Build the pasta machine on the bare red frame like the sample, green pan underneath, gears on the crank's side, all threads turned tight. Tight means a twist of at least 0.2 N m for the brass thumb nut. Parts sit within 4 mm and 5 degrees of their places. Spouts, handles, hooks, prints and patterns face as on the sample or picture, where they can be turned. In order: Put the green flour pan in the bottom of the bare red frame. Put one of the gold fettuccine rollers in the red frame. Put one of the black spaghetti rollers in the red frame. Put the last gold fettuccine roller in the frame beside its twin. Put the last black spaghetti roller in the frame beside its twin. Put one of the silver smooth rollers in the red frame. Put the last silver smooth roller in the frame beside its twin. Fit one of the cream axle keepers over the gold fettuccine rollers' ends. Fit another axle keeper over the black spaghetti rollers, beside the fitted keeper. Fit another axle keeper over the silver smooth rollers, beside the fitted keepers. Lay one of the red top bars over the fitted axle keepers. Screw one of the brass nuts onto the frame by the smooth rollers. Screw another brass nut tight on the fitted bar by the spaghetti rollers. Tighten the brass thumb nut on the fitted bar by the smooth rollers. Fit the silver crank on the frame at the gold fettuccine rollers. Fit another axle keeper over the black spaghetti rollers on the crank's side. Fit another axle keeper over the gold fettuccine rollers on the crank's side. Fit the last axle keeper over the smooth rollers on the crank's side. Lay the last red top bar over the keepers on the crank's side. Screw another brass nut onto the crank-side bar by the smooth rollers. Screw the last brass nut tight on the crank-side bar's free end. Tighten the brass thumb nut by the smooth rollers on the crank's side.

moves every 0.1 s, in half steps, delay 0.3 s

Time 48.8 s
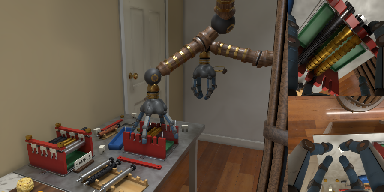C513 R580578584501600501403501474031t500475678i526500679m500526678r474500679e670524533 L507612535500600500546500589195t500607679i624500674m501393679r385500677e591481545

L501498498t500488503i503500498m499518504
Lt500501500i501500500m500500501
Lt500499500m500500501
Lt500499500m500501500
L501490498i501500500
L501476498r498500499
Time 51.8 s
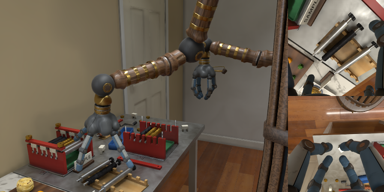C513 R580578584501600501403501474031t500475678i526500679m500526678r474500679e670524533 L453608468489599507557500582195t500609679i645500658m501391679r356500659e549510510

L503500500
hold
hold
hold
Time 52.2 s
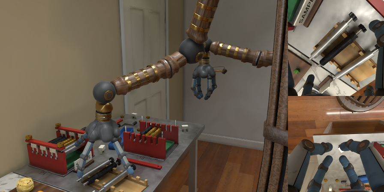C513 R580578584501600501403501474031t500475678i526500679m500526678r474500679e669524533 L453612468488599507557501582195t500609679i645500658m501391679r356500659e549510509

hold
L503496502
hold
L504498501
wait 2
L501512498
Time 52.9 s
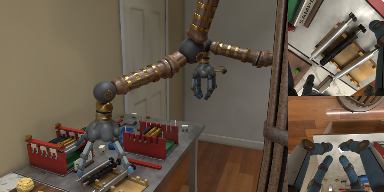C513 R580578584501600501403501474031t500475678i526500679m500526678r474500679e669524533 L453612468488599507557501582195t500609679i645500658m501391679r356500659e549510510

L501530498501502498500
L501540498
L501542498502500501500
L501534498
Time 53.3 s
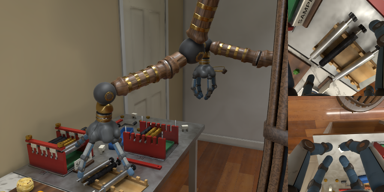C513 R580578584501600501403501474031t500475678i526500679m500526678r474500679e669524533 L453615468489599508557500582195t500609679i645500658m501391679r356500659e548511508

L503522500
L503508500
L503500500m499500500
Lm499500500
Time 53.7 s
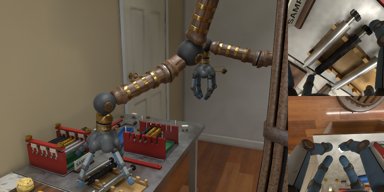C513 R580578584501600501403501474031t500475678i526500679m500526678r474500679e670524533 L453623468489599508557500582195t500610678i645500658m501391679r356500659e547512505

Lt500499501
Lt500495502m500506502r498500498
Lt500486504i495500504m500520506r501500501
Lt500477505i492500506m500534507r505500504
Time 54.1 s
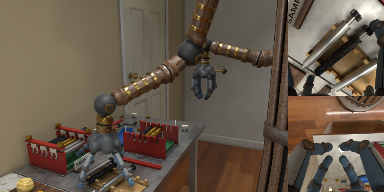C513 R580578584501600501403501474031t500475678i526500679m500526678r474500679e669524533 L453623468489599508557500582195t500610679i645500658m500390679r356500659e547512505

Lt500473505i492500506m500541507r508500506
Lt500475505i492500506m500540507r509500507
Lt500477505i492500506m500538507r508500506
L503496500t500478505i492500505m500537507r508500505
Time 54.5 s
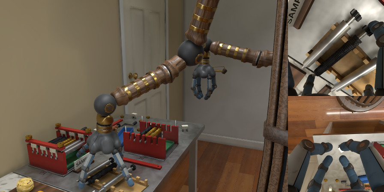C513 R580578584501600501403501474031t500475678i526500679m500526678r474500679e669524533 L453623468489599508557500582195t500606680i639500663m500392679r361500664e547512505

L503482500t500479504i492500505m500536506r507500505
L502464501i492500505m500535506r506500504
L503436502t500480504i492500505r505500503
L507414508i492500504m501533506r501500500
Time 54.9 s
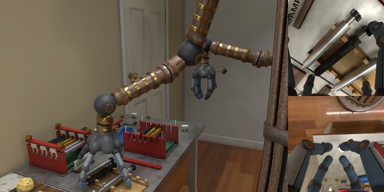C513 R580578584501600501403501474031t500475678i526500679m500526678r474500679e669524533 L453622468489599508557500582195t500606680i629500669m500392679r371500671e547512505

L514408524498498499500t500481504i491500504m501531506r501500500
L523414546498498496500t500479505m501532506r502500501
L534432567498496496500t500477505i496500502m500535506r505500502
L541454583498496496500t500476505m500536506
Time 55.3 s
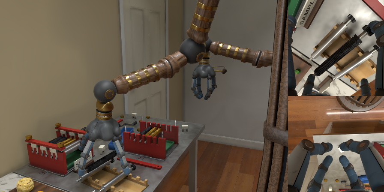C513 R580578584501600501403501474031t500475678i526500679m500526678r474500679e670524533 L455604472489599508557500582195t500607679i618500676m500393680r375500673e551509513

L544472593497496495500r504500502
L545482594497496495500t500476505m500537506r505500502
L545486594498496493500
L547488593498494493500
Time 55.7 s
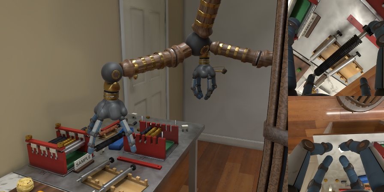C513 R580578584501600501403501474031t500475678i526500679m500526678r474500679e669524533 L462595488491599506555500584194t500607679i616500677m500393679r380500675e560501527

L545488594497494495500t500477505m500536506
L545486594497496495500
L545486594498496496500t500478505m500534507
L545486594498496496500
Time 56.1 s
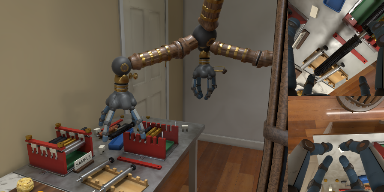C513 R580578584501600501404501474031t500475678i526500679m500526678r474500679e670524533 L472593509494600503551500586194t500607679i615500677m500393679r384500677e571492538

L544486593497496495500
L543488587498496493500
L536496574t500477505m500537506
L529506561500498497500
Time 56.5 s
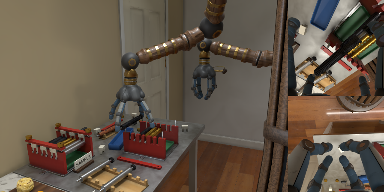C513 R580578584501600501403501474031t500475678i526500679m500526678r474500679e670524533 L482591530497600501548500588195t500607679i615500677m500393680r384500677e580483546

L519530538
L509548517
L504548501
L500534497
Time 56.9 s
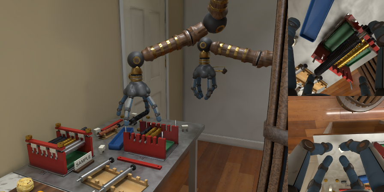C513 R580578584501600500403501474031t500475678i526500679m500526678r474500679e670524533 L488595544500600500547500588195t500607679i615500677m500393680r384500677e583480548

L500516497
hold
L501496498500500500500
hold
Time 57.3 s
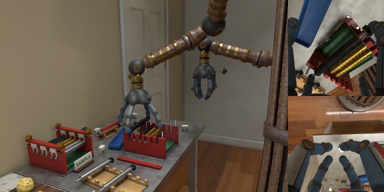C513 R580578584501600501403501474031t500475678i526500679m500526678r474500679e670524533 L488602545500600500547500588195t500607679i615500677m500393680r384500677e581483546

hold
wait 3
L501498496
hold
hold
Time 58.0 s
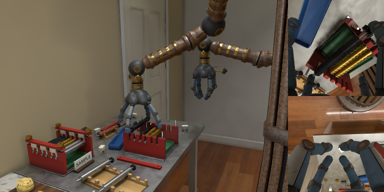C513 R580578584501600501403501474031t500475678i526500679m500526678r474500679e670524533 L488602545500600500547500588195t500607679i615500677m500393680r384500677e581483546

hold
L500512500
L500526503499498502500
L502534501
L501534498
